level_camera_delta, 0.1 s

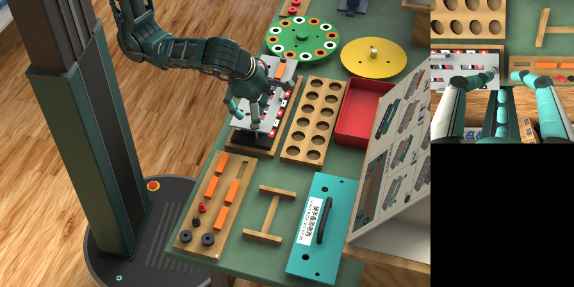R 11 977 972, 1 100 1, -76 2 -65, 36, tips 0 -27 153, 23 13 153, -23 13 153. Base. Camera 1114, -6 74 67, 100 8 0

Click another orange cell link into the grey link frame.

R485521455499500501501t500500500i500500500m500500500 B500500500
